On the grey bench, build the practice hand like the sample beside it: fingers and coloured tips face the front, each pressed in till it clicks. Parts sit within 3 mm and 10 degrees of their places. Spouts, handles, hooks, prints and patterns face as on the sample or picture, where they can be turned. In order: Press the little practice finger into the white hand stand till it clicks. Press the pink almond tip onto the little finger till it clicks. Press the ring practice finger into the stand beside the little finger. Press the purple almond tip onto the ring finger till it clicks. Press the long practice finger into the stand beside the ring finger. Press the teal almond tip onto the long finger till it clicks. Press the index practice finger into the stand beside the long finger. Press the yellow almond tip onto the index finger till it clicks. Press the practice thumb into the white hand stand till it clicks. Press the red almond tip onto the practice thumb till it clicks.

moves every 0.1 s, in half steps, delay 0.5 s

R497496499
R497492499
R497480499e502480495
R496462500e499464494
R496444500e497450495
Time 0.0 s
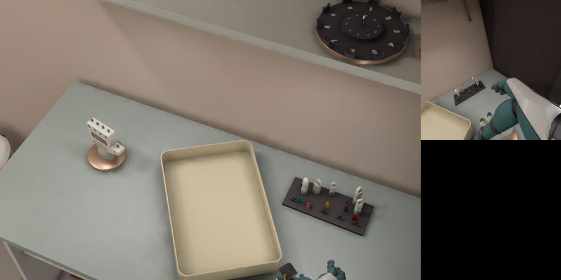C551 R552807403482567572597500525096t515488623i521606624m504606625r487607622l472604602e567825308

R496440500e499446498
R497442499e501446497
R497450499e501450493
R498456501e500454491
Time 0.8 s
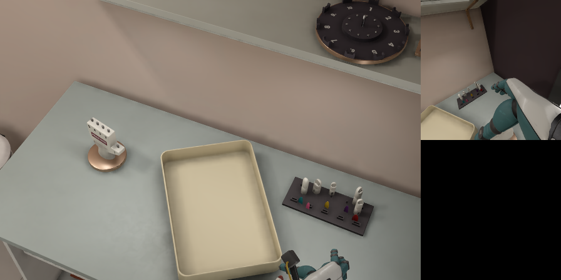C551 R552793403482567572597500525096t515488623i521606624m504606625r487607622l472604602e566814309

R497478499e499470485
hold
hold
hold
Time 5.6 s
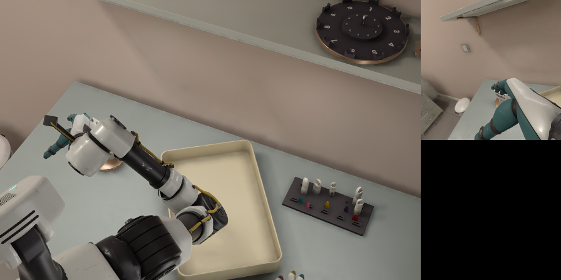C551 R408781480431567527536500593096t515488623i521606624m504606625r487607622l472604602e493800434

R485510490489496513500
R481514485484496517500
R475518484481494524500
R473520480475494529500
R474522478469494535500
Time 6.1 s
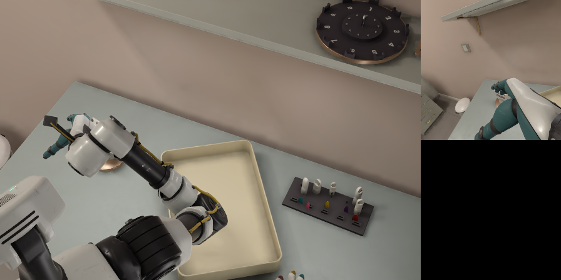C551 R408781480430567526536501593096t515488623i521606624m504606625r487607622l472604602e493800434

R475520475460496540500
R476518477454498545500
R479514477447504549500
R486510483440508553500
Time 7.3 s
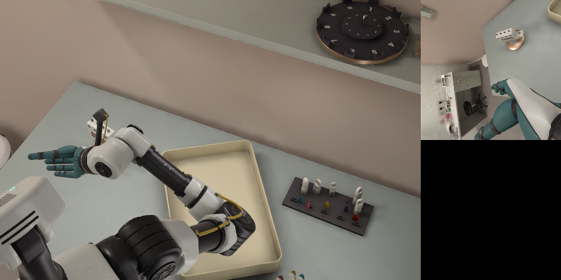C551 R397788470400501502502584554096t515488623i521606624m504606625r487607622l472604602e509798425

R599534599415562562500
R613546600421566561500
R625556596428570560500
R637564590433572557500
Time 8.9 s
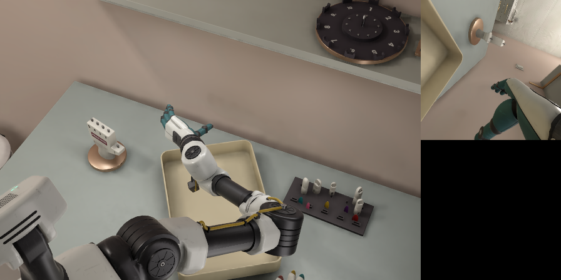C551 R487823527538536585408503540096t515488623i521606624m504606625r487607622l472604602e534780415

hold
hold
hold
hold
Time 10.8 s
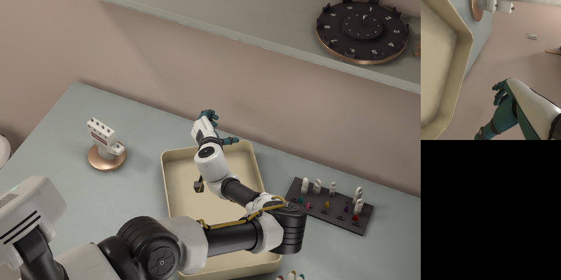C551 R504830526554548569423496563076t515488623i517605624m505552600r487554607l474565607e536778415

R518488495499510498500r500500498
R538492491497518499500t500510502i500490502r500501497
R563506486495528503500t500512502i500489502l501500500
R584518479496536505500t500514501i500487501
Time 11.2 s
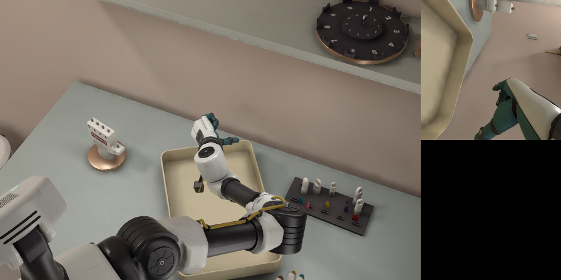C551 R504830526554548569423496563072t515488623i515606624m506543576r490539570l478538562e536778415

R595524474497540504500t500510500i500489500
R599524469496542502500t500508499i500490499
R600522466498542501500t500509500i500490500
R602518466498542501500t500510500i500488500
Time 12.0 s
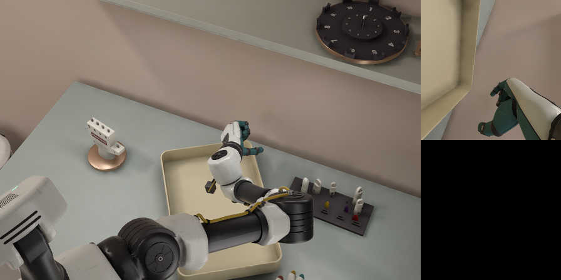C551 R530835519573552544450497587042t515507625i515584625m506544574r490540566l479539560e539770416

R604516469496536509500t501511498i501486497m500500498r500500498l500500498
R602520466497532515500t500501500i500498500m500500499r500500499l500500499
R600522462497530520500t501512498i501491498m500500499r500500498l500500499
R595522458499528523500t499500500i499506501m500500501r500500501l500500501
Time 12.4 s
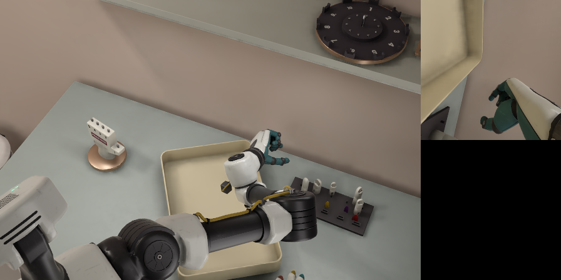C551 R551839511582553520477498597023t515519625i515570626m506544574r490540566l479539560e541768415

R584518457501524522500t499499501
R568514461503520519500
R545512469505514513500
R522508477502510508500
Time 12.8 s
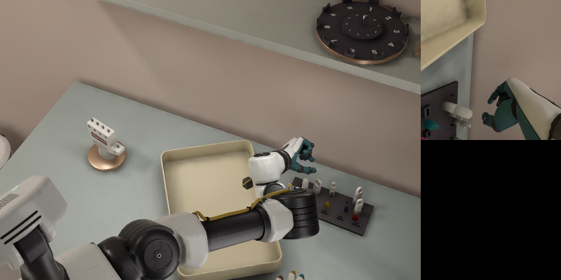C551 R573844504580560499501500600013t516525624i516563624m506544573r490540565l479539559e541766416

R507502487
hold
hold
hold
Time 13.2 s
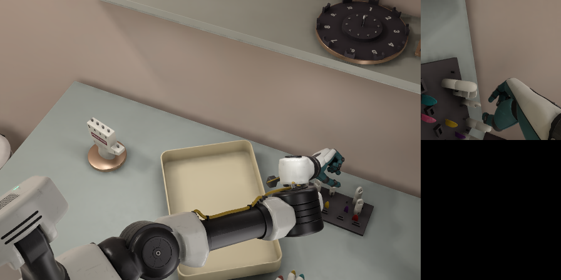C551 R589849497569571488517500598015t515526625i515567625m506544574r490540566l478539559e542763415

hold
R496492497
R496490497
hold
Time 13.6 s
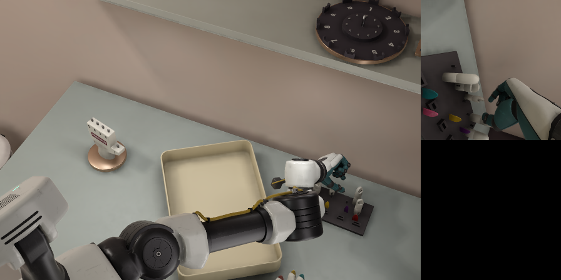C551 R591851495567573486520500598015t515526625i515568625m506544574r490540566l478539559e542765414

hold
R495492496
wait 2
R485506501
R473520505
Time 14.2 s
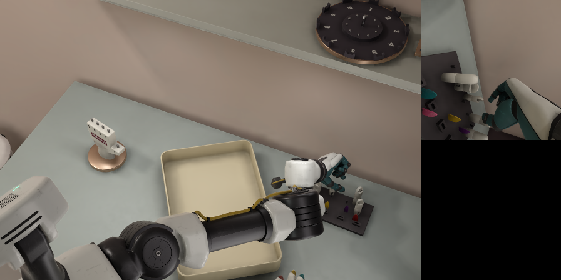C551 R591851495567573486520500598015t515526625i515568625m506544574r490540566l478539559e542764414

R469528505500498500500
R475524504t500507499i500496500
R483514502
R493504499t500506500i500496500
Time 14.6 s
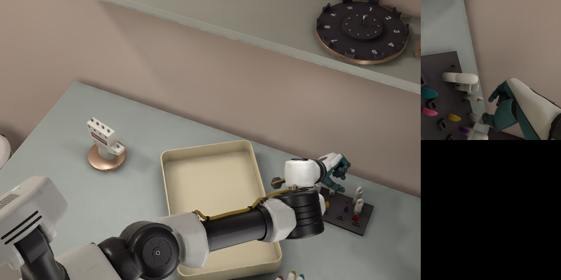C551 R591851494567573486520500598015t515526625i515568625m506544574r490540566l478539559e543764414

R496498497t500503500i500496500
Rt500503500i500496500
Rt500504500i500496500
R497494499i500496500
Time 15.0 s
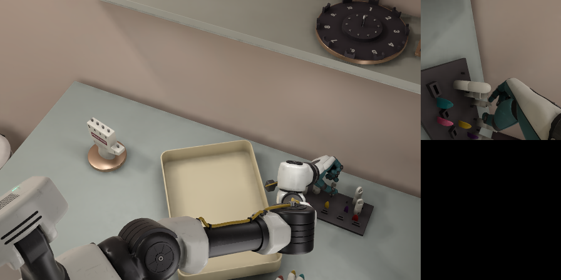C551 R586856496567573486519500598013t515527625i515567625m506544574r490540566l478539560e539775411

Rt500501499i500498499
Rt501505498i501494498m500500499r500500499l500500499
Rt501509497i502490497m500500497r500500497l501500497
Rt501511497i502490497
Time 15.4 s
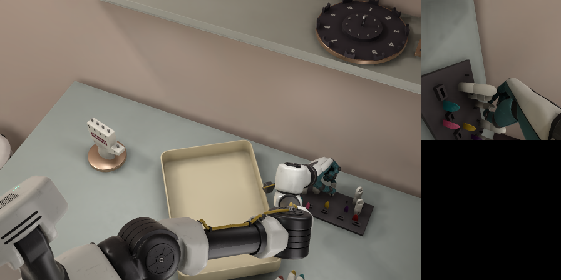C551 R585857496567573487519500598004t515533624i516562625m506544574r490540566l478539560e538777411

Rm500500497r500500497l501501497
R497496499t501511497i501490497m500500497r500500497
Rm500500497r500500497l500500498
Rm500500497r500500497l500500498
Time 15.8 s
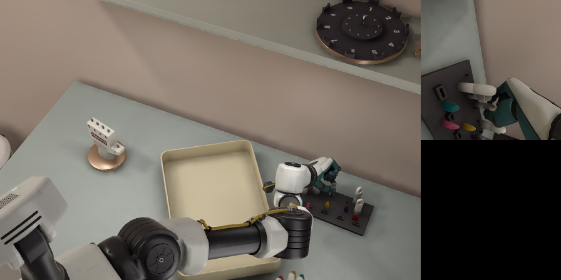C551 R585857496567573487519500598003t515534624i516560625m506544574r490540566l478539559e538777411

hold
Rm500500497r500501497l500501498
hold
R498488505m500500497l500501498
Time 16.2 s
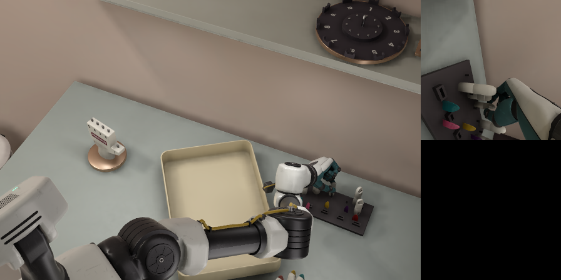C551 R585857496567573487519500598001t515535624i516559625m506544570r490540562l479540556e538777411

R501476518r500501498
R489458533
R463444545502502499500m500501498r499501499l500501499
R433442545502504499500
R410446539500506500500
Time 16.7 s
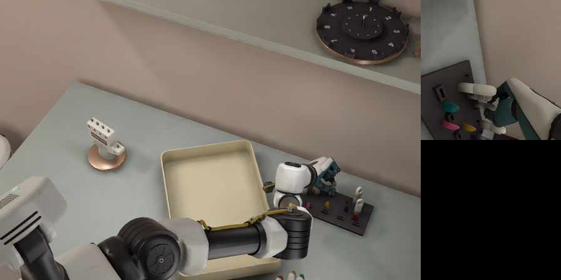C551 R585857496567573487519500598001t515536624i516559625m506544565r490541558l478541552e538778411

R398454530499506498500
R391460525500506500500
R389468517500506500500
R389472514
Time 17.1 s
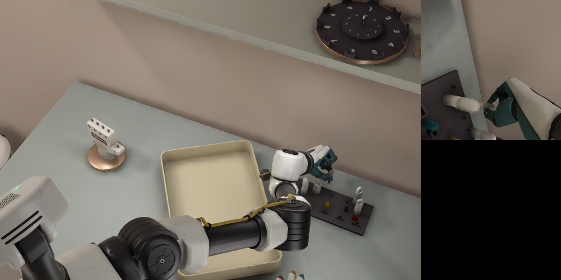C551 R582850503567573487520500598002t515536624i516559625m506545563r490542556l478542551e538775414

R388476511502504499500
R384478508502504499500
R383480506500504500500
R385484505500504500500
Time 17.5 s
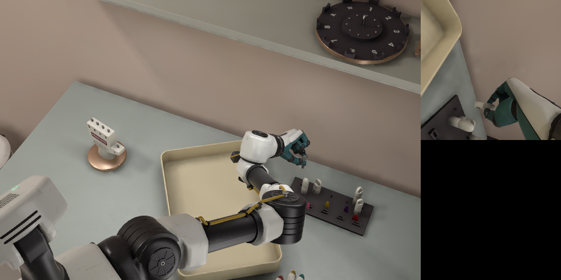C551 R561842510566573484524499597002t515536624i516559625m507545562r490542556l478542551e536774419

R386486503
R384490499
R384490496502502499500
R384494495502504499500
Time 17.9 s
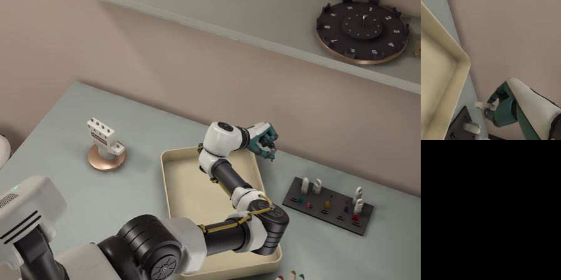C551 R539838512566573483527498596002t515536624i516559625m507545562r490542556l478542551e526787420

R385494494
R384498492500502500500
R385500489
R386502487500502500500
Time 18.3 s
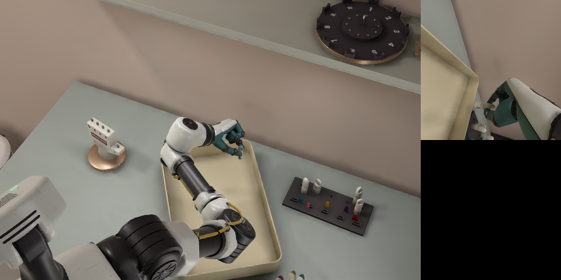C551 R516836513566573482528498596002t515536624i516559625m507545562r490542556l478542551e508801423

R388504486
R387508484
R389512483
R389516480502502499500
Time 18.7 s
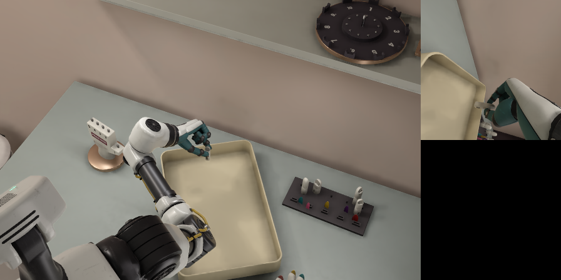C551 R492835511566573481530498595002t515536624i516559625m507545562r490542556l478542551e486809424

R391522479
R390526477
R394534476
R400544474
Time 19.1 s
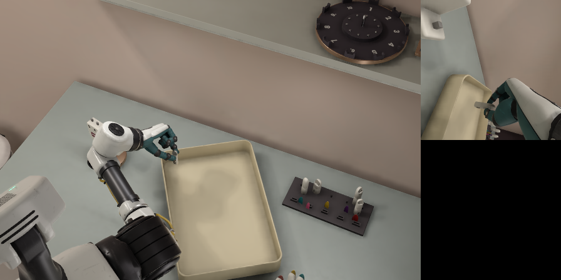C551 R469837509566573481531498595002t515536624i516559625m507545562r490542556l478542551e465811423

R413558474501498502500
R434564474
R458562477
R478550485
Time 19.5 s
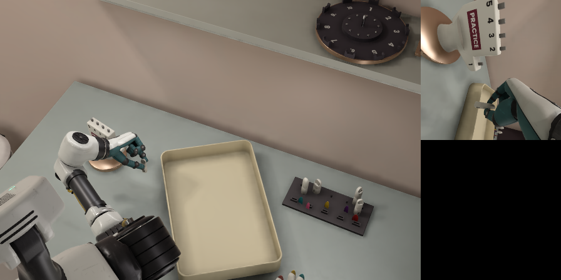C551 R447842505566573480532497595002t515536624i516559625m507545562r490542556l478542551e447809421

R491532491t501505498i501494498
R498512496t500501500i500499500
Rt500498500i500502500
Rt500496500i499504500
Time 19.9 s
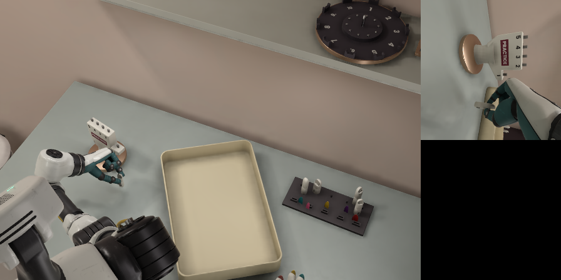C551 R431854500566573481531497595002t515536624i516559625m507545562r490542556l478542551e435804420

hold
Rt500497500m500500501r500500501l500499501
Ri500501500m500499505r500500503l500498503
Rm500497506r500499503l501498505
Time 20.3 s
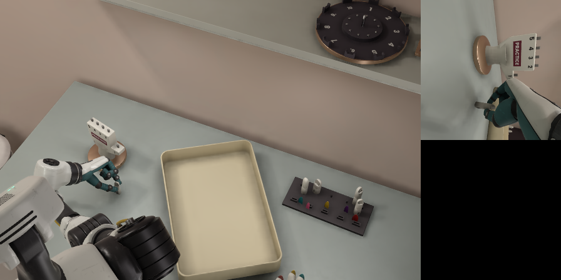C551 R429860499566573481531497595003t515534624i515560626m507545562r490542556l478542551e432802421

Rt500499500m500500505r500499506l501499503
Rm500500503l501498503
R501496497502500504500t500494501i500504500m500500502r500500504l501498503
R501496497504500512500m500500502
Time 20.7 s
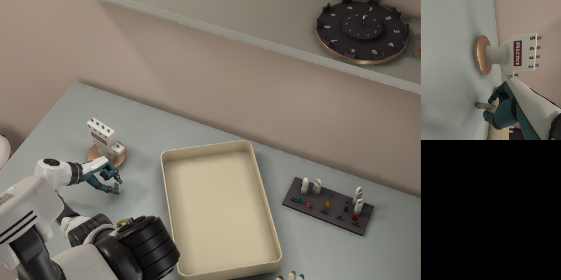C551 R429860499566573481531497595009t515531624i515564626m507545563r490542557l478542551e433802421

R503494496506500524500m500500502r500500502
R505492497508498536500m500500502r500500502l500501501
R509492495510496544500m500500502
R509494495513496550500m500500502l500501501
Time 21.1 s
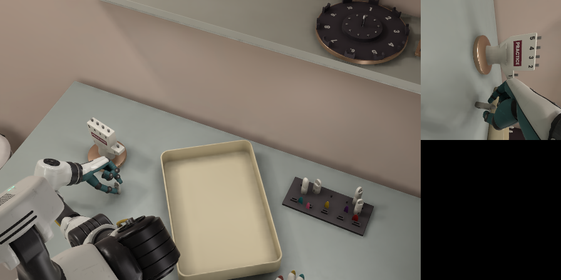C551 R429860499566573481531497595009t515530624i515565626m507543569r490541563l478539556e433802421

R509494495514498551500m500500502
R509492495514498551500
R509492495514498551500
R509494495516498551500
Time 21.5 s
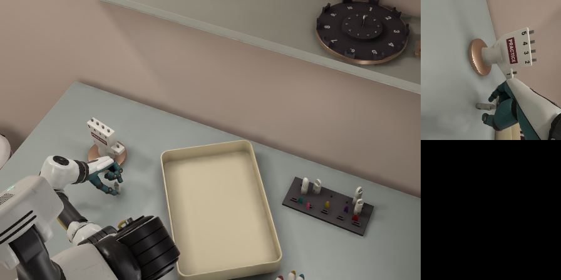C551 R430860499551585485531498595016t515525625i515568626m507543571r490541565l479539558e438808416

R509496495517498552500
R509498495515496553500
R511498494515496553500
R509500495514498551500
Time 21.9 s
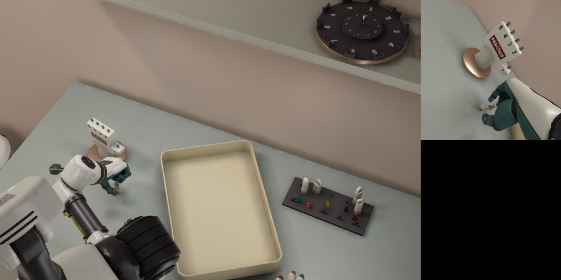C551 R430860499518598495529500596017t515524625i515569626m507543573r490541566l478539559e450816408

R509502495514498551500
R507502496514498551500
R507502496513498550500
R507502496511498546500
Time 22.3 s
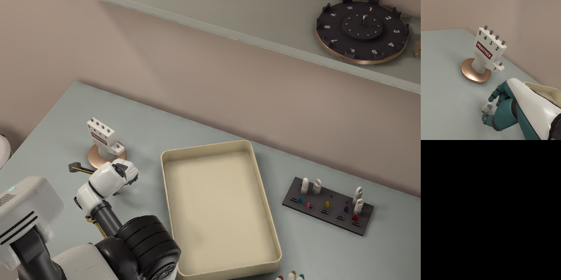C551 R431860499481598505527500596017t515524625i515569626m507543574r490541566l478539559e466821401

R505502497509498538500
R504500498508500527500
R500498500507500517500
R499500498
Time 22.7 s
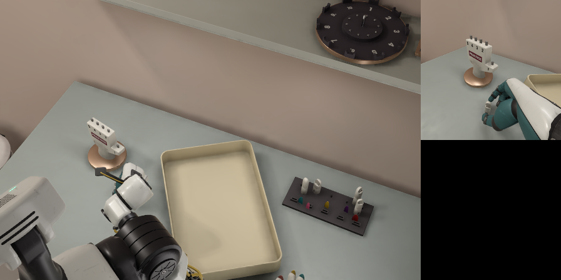C551 R431860499448584514526500597017t515524625i515569626m507543574r490541566l478539559e484821396

R497498499501500502500
hold
hold
hold
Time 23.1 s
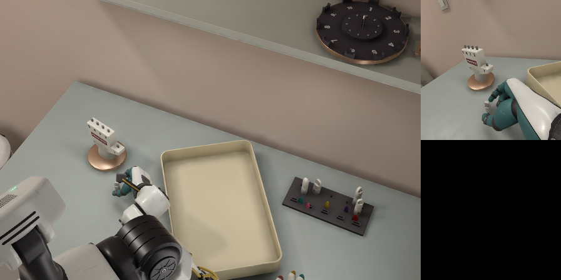C551 R432860499430569518525500597017t515524625i515569626m507543574r490541566l478539559e493819393

R500498500
R500500500
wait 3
R496494500
R496492500t500508500i500494500
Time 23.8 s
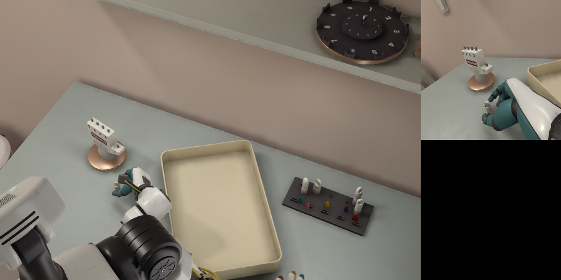C551 R432860499428567519525500597017t515524625i515569626m507543574r490541566l478539559e493819393

hold
Rt500507499i500494499
R497498499t500507499i500494499
Ri500495500
Rt500504500
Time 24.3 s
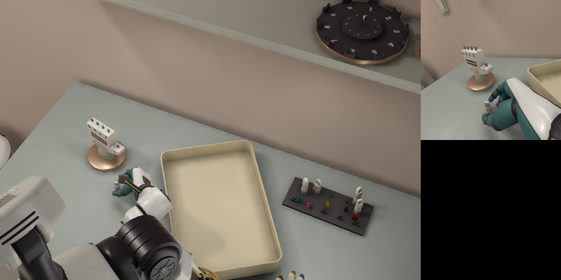C551 R431860499428567519525500597016t515525625i515568626m507543574r490541566l478539559e493819393

R499498498t501502499i501497499
Rt501507497i501493497m500500498r500500498l501500498
Rt502511496i502490496m500500497r500500497
Rt501510497m500500497r500500497l501500497
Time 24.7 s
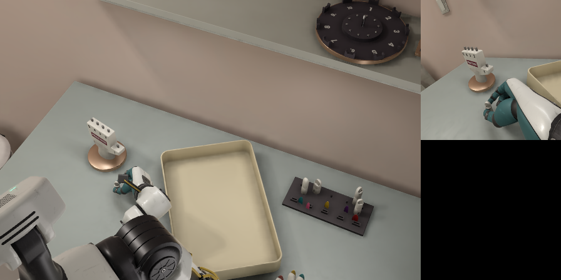C551 R431860499428567519525500597003t515534624i515561625m507543574r490541566l478539559e493819393

R497488499t501511497m500500497r500500497
R497472499m500500497r500500497l501500498
R496448505500502500500m500500497r500500497l500501498
R492428511500504500500
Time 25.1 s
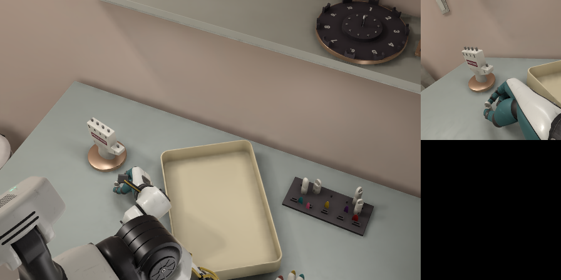C551 R431860499428567519525500597001t515535624i516559625m507543573r490541565l479539558e493819393

R485414522500508500500t501510497i501490497m500500497r500501497l500500498
R476410536500512500500m500500497l500501498
R468412549500516500500
R462418559500520500500m500501498r500501498l500501498
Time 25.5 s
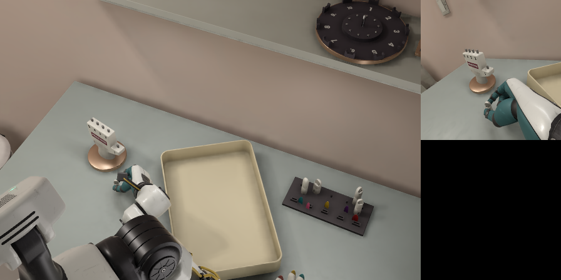C551 R431857499428567519525500597001t515536624i516559625m507543569r490540561l479539555e494819393

R457426564500524500500
R456432567500526500500
R456434569500526500500m500501499r500501499l500501500
R457436571500526500500
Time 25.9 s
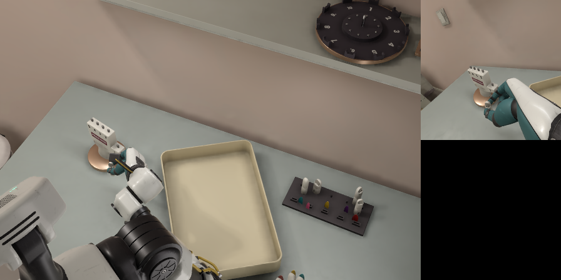C551 R428841505429567523531500595001t515536624i516560625m507544565r490541558l478541553e493818398

R460446569500524500500
R465462566500522500500
R478484555500518500500
R490504537500512500500
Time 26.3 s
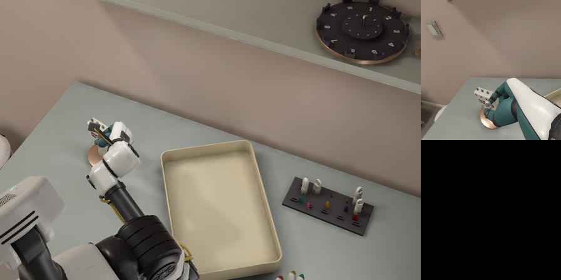C551 R420826518434567534546500589001t515536624i516560625m507545564r490542556l478541551e477818408

R501512518
R503506505
hold
hold
